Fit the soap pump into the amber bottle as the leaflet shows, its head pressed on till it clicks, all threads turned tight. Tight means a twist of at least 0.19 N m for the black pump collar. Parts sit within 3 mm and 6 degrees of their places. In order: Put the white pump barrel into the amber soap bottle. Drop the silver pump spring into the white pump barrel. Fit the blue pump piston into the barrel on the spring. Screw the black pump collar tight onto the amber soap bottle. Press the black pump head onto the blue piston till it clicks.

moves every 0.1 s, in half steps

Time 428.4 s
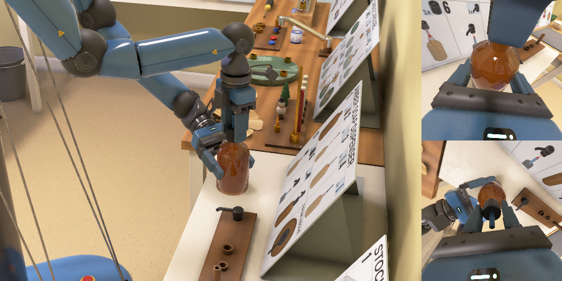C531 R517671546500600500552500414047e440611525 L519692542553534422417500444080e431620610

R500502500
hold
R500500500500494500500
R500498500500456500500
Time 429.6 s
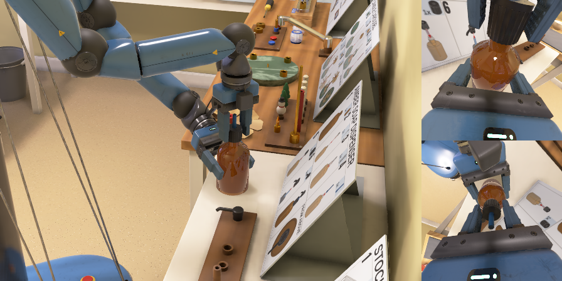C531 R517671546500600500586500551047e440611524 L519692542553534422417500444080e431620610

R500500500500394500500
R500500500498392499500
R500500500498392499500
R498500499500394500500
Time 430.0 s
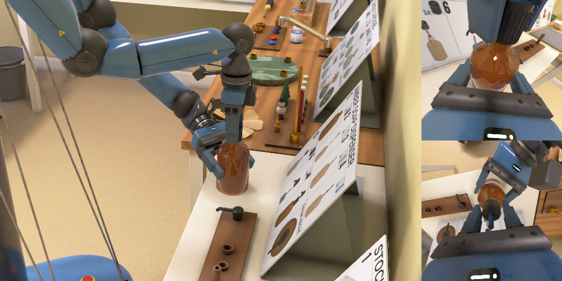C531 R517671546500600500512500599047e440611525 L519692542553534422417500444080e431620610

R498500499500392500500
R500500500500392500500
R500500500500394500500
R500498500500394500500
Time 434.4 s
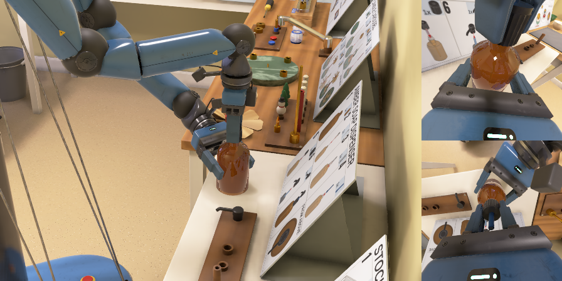C531 R517671546500600500527500596036e440611525 L519692542553534422417500444080e431620610

R500500500500608500500
R500500500500608500500
R500500500500608500500
R500500500500606500500
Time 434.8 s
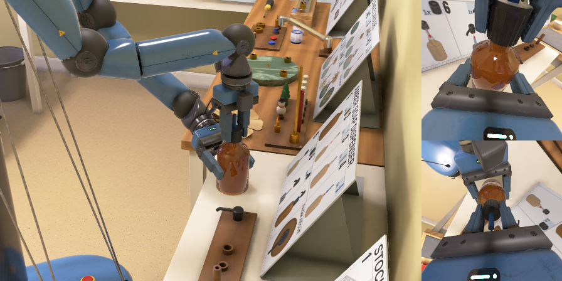C531 R517671546500600500584500555036e440611525 L519692542553534422417500444080e431620610

R500500500500606500500
R500500500500608500500
R500500500500608500500
R500500500500608500500
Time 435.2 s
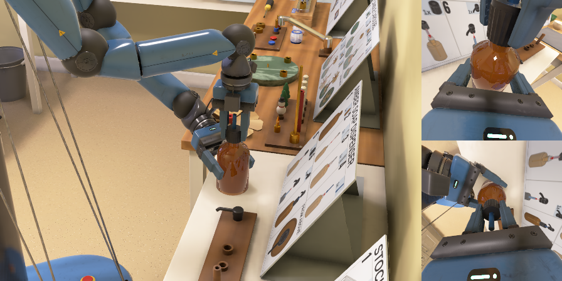C531 R517671546500600500594500467036e440611525 L519692542553534422417500444080e431620610

R500500500500608500500
R500500500500600500511
R500500500500562500500
R500500500500522500500
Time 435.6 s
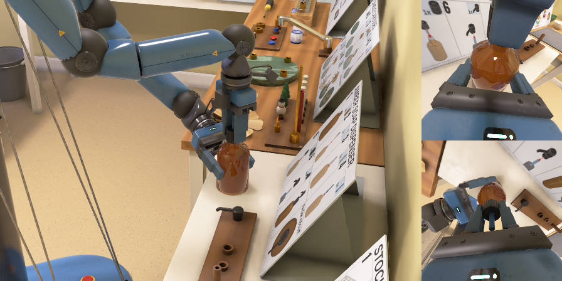C531 R517671546500600500555500417036e440611525 L519692542553534422417500444080e431620610

hold
hold
hold
R500500500500492500500
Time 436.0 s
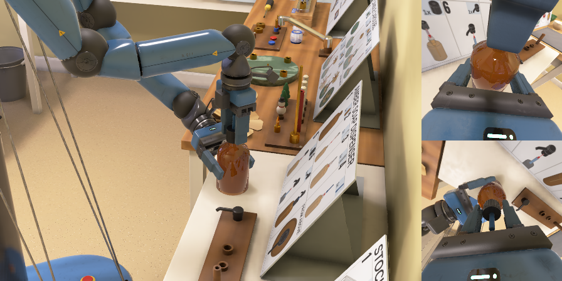C531 R517672546500600500552500415047e440611525 L519692542553534422417500444080e431620610

R500500500500454500500
R500498500500414500500
R498498499500396500500
R498500499500392500500
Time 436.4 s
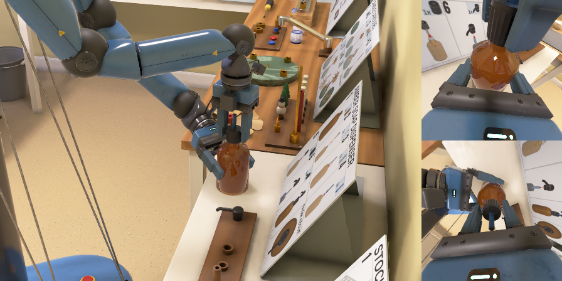C531 R517671546500600500588500453047e440611525 L519692542553534422417500444080e431620610

R500500500500392500500
R500500500500392500500
R500500500500392500500
R500500500500392500500
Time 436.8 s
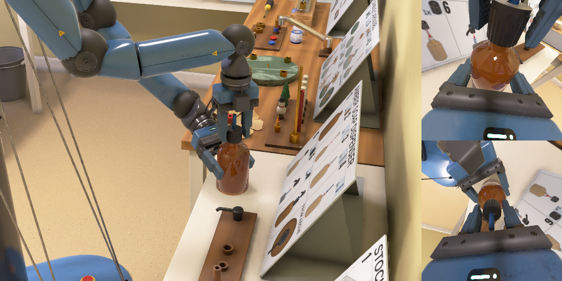C531 R517672546500600500590500543047e440611525 L519692542553534422417500444080e431620610

R500500500500392500500
R500500500500392500500
R500500500500392500500
R500498500500392500500
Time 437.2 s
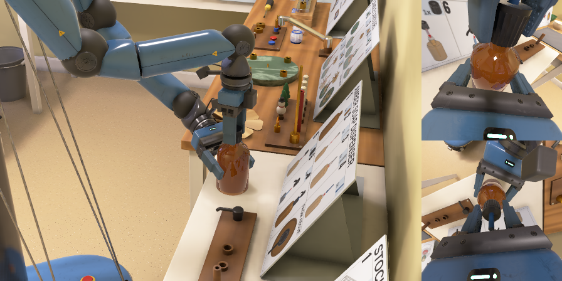C531 R517672546500600500530500595047e440611525 L519692542553534422417500444080e431620610

R500498500500392500500
R500500500500392500500
R500500500500392500500
R500500500500392500500
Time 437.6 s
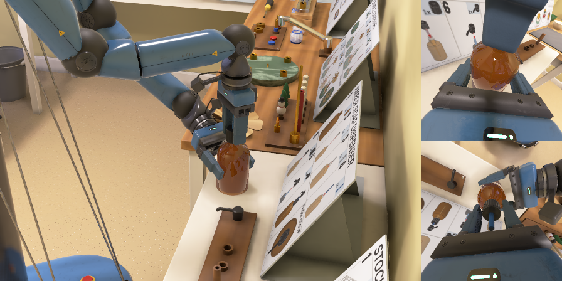C531 R517671546500600500451500587047e440611525 L519692542553534422417500444080e431620610

R500500500500392500500
R500500500500400500500
R500498500498438499500
R498498499498478499500
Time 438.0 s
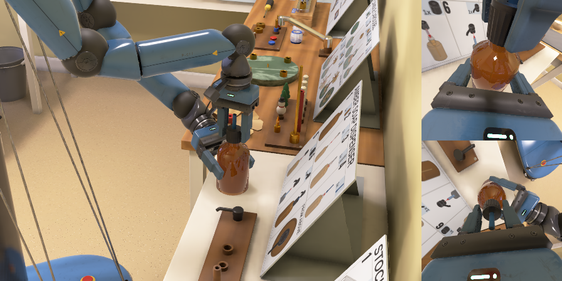C531 R517671546500600500411500545047e440611525 L519692542553534422417500444080e431620610

R498500499
R500500500500500500484
hold
hold
hold
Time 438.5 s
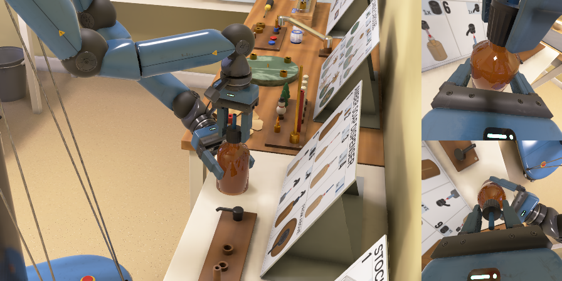C531 R517671546500600499411500545043e440611525 L519692542553534422417500444080e431620610

hold
hold
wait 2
R500500500500542500500
R500500500500582500500
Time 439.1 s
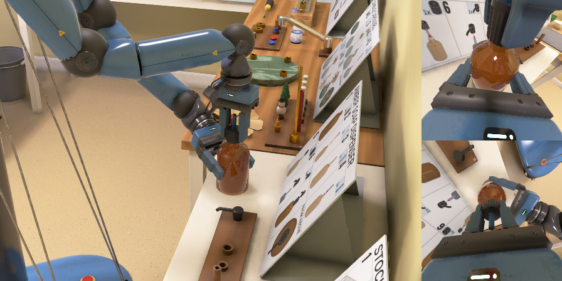C531 R517671546500600499417500556036e440611525 L519692542553534422417500444080e431620610

R500500500500594500500
R500500500501596498500
R500500500501596498500
R500500500501596498500
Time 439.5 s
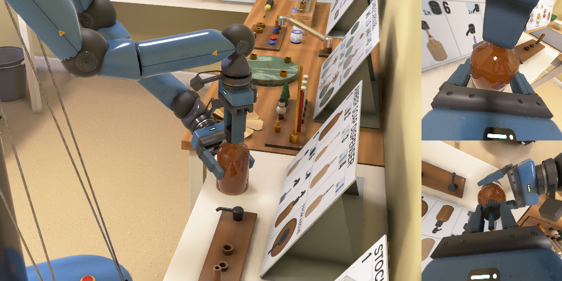C531 R517671546500600499475500597036e440611525 L519692542553534422417500444080e431620610

R500500500501596498500
R500500500501596498500
R500502500501596498500
R500502500501596498500
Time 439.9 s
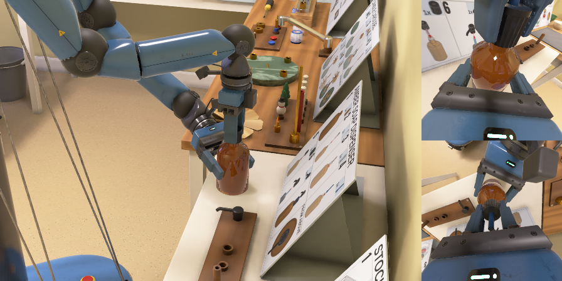C531 R517672546500600500538500593036e440611525 L519692542553534422417500444080e431620610

R500502500501596498500
R500502500501592498500
R500500500498576499500
R500500500498556499500
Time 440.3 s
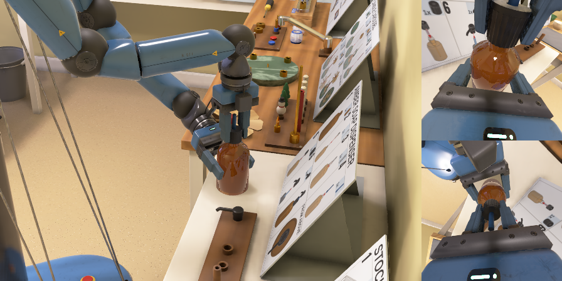C531 R517672546500600500588500547036e440611525 L519692542553534422417500444080e431620610

R501500498501548498500
R501500498501546498500
R500500500498546499500
R500500500498544499500
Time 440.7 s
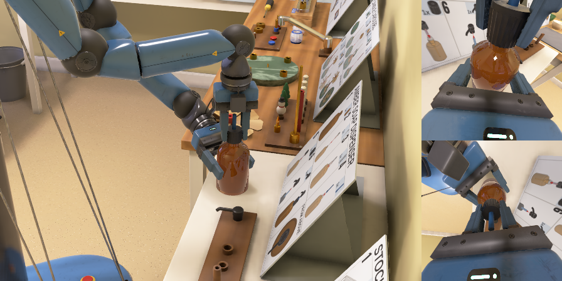C531 R517672545500600499600500508036e440611525 L519692542552534422417500445080e432620610

R500500500500484500500 L500500500500500500500
L500500500500498500500
hold
hold
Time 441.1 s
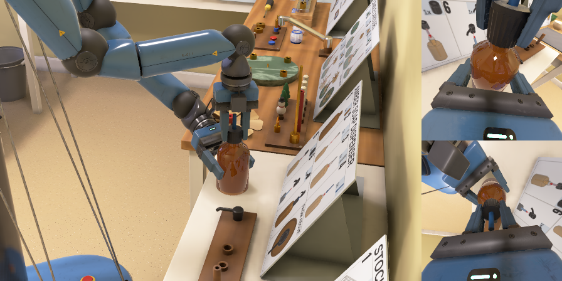C531 R517672545500600499599500514036e440611525 L519692542553534422417500444080e431620610

hold
R500500500500498500512
hold
hold
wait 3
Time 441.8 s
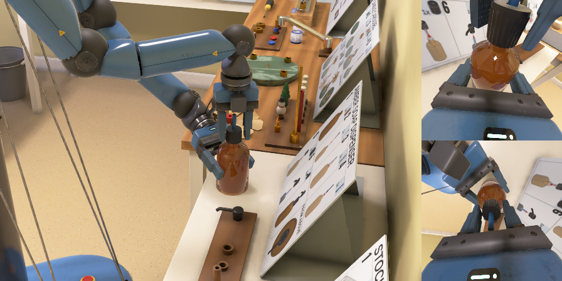C531 R517672545500600499599500515048e440611525 L519692542552534422417500444080e432620610

hold
hold
R500490500500498500500
R500478500500492500500
R500460500500484500500
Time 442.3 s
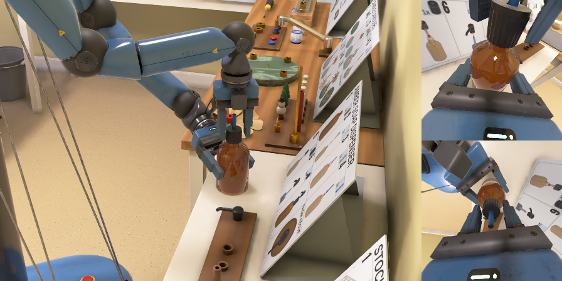C531 R517670545500600499599500516048e440611525 L519692542552534422417500444080e432620610

R498444499502478501500
R499434497502472501500
R500432489500470500500
R501450470500470500500
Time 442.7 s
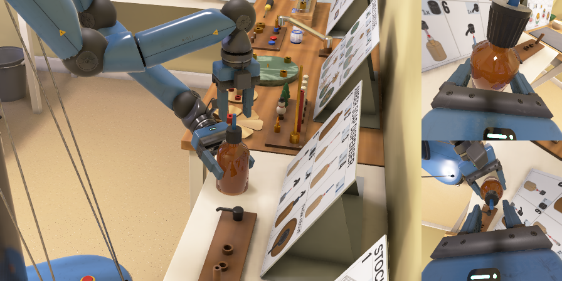C531 R517656544500600500593500537048e441611524 L519692542552534422417500444080e432620610

R503476450500468500500
R503498428499466502500
R504512415499464502500
R503524413500464500500
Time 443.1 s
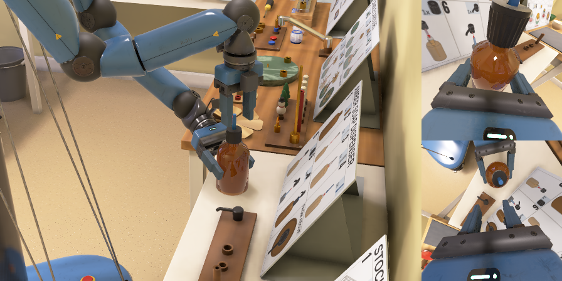C531 R518654530500600500580500559048e440612519 L519692542552534422417500444080e432620610

R503536417500464500500
R502550430500462500500
R503560445498462499500
R502572464498464499500
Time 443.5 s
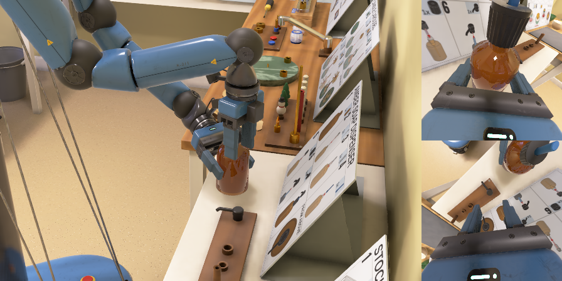C531 R518665514500600500560500580048e439613513 L519692542552534422417500444080e431620610

R500582483500464500500
R500588494500462500500
R501586498500464500500
R500576500501470498500
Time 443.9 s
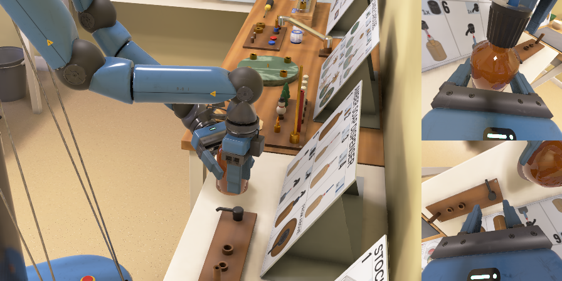C531 R518684512499600500536500593048e440612512 L519692542552534422417500444080e431620610

R499562502499476497500
R500542500498482499500
R500524500500488500500
R500512500
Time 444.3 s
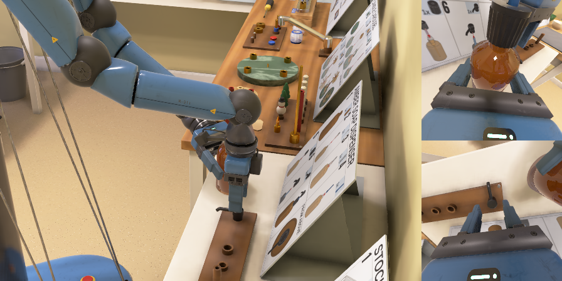C531 R518694512499600500522500598048e443610512 L519692542552534422417500444080e431620610

hold
R500498500
hold
hold
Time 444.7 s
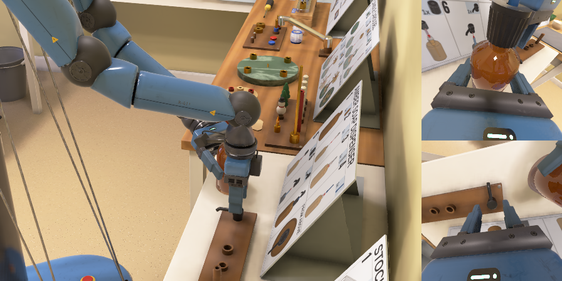C531 R518694512499600500522500598048e443611512 L519692542552534422417500444080e432620610

R500506500
R502514501
R502524501
R502532501
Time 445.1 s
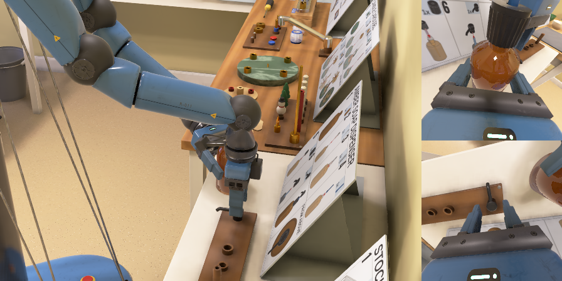C531 R519697512499600500522500598048e445609512 L519692542552534422417500444080e431620610

R500528500
R500518500501502498500
R500510500
R500504500500500500500
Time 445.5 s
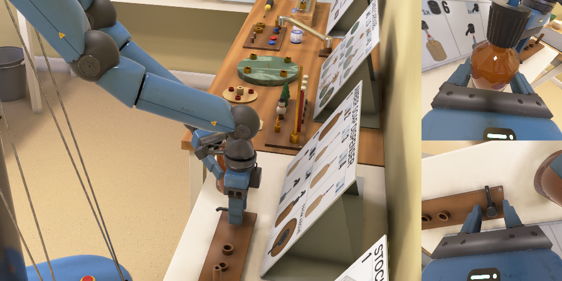C531 R519702512500600500523500597048e447608512 L519692542552534422417500444080e431620610

hold
R500498500500500500460
R500498500500500500460
R498500499500500500460
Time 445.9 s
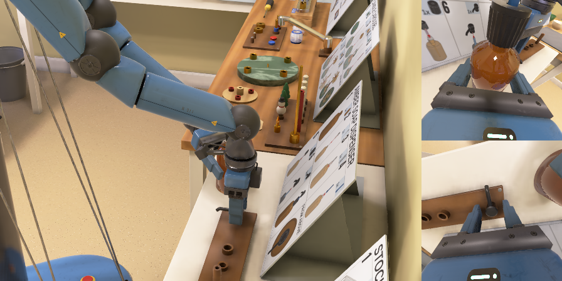C531 R519702512500600500522500597048e447608512 L519692542552534422417500444080e432620610

hold
R500500500500500500465
hold
hold
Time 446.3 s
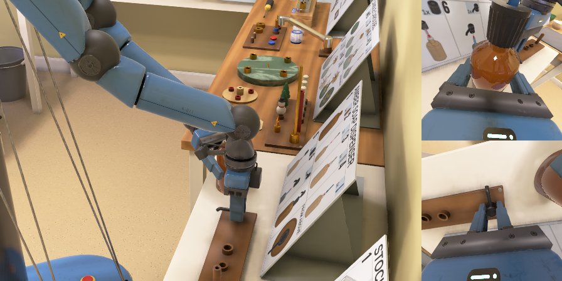C531 R519702512500600500522500597023e447608512 L519692542552534422417500444080e432620610

hold
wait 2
R500488500
R500474500
R500454500
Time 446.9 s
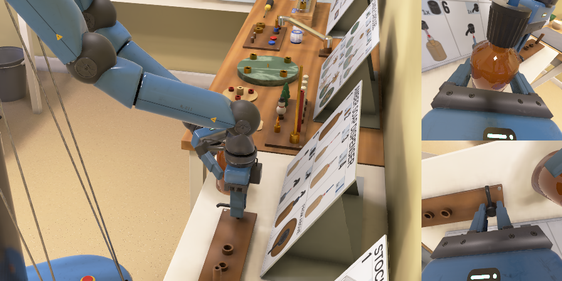C531 R519698512500600500522500597023e445609512 L519692542552534422417500444080e432620610

R500434500
R498418499
R500408500
R500404500499498502500
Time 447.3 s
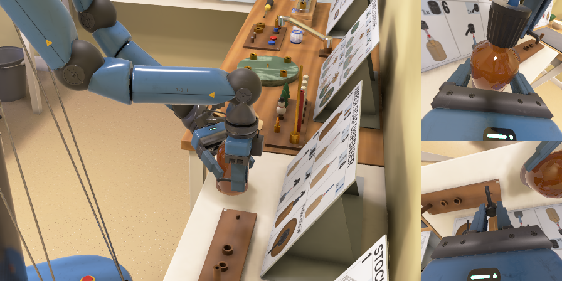C531 R519679512500600500522500598023e439613512 L519692542552534422417500444080e432620610

R499404502
R499406513
R500410528500500500500
R499424551500498500500
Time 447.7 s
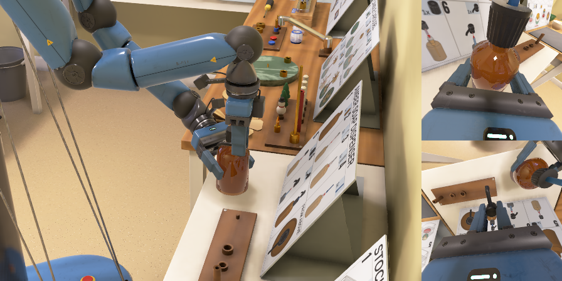C531 R519661515500600500521500598023e439613513 L519692542552534422417500444080e432620610

R495440571
R493458586
R496470591
R496484585
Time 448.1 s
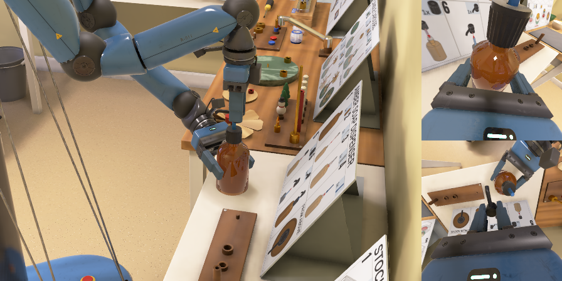C531 R517651535500600500521500598023e441611520 L519692542552534422417500444080e432620610

R496494574
R496500552
R498502532
R498502514
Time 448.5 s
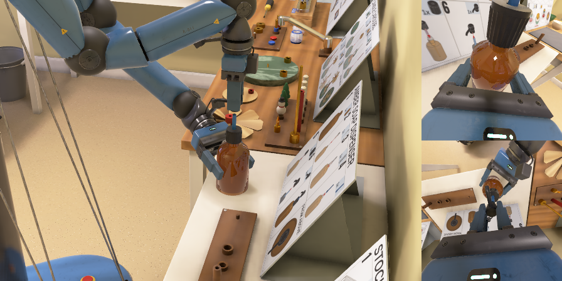C531 R517651545500600500521500598023e442610525 L519692542552534422417500444080e432620610

R500500504500498500500
hold
hold
hold
R499506502
